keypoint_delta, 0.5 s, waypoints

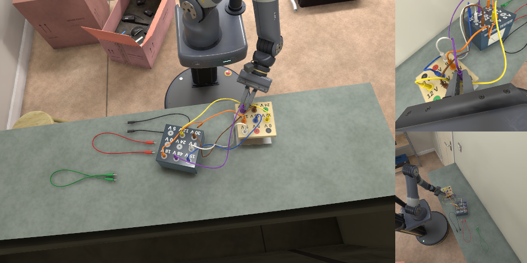R 107 847 422, -36 63 -69, -88 1 47, 10. Base. Camera 968, -7 93 36, 100 8 0

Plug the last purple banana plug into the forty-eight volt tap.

R499511498491504508509503499 B500500500
